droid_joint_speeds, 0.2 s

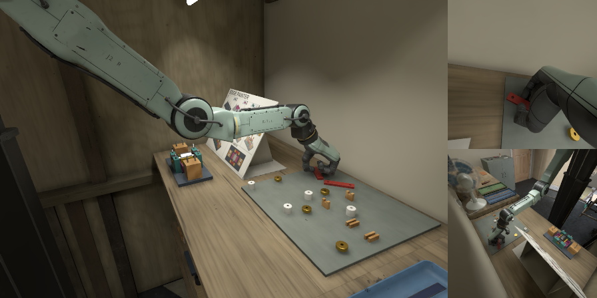R joints -22 38 48 -9 -55 39, 762 288 841, -7 22 -97, 98 -15 -10, 5, tips 22 37 129, 24 71 131, 8 52 90, -13 49 80. Torso joints 711. Base. Camera 383 -501 1277, 6 93 -37, 99 -9 -7

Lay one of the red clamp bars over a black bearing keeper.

[0.00, 0.00, 0.00, 0.02, 0.00, -0.03, 1.00, 0.005, 0.020, -0.011, 0.003, -0.018, -0.011, 0.000, -0.003, -0.013, 0.001, 0.001, -0.012, 0.000, 0.000, 0.000, 0.00]
